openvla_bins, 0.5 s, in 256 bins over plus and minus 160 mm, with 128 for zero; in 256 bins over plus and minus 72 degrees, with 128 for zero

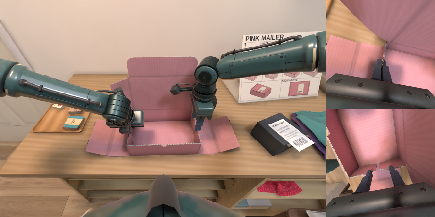R 121 46 557, 0 70 71, -4 -71 70, 48. L -120 65 587, -1 31 95, 100 -2 2, 2. Base. Head 0 45. Camera 505, 0 -71 -70

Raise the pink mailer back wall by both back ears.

128 127 127 128 128 128 114 128 125 111 126 128 128 0 128 128 128 128 128
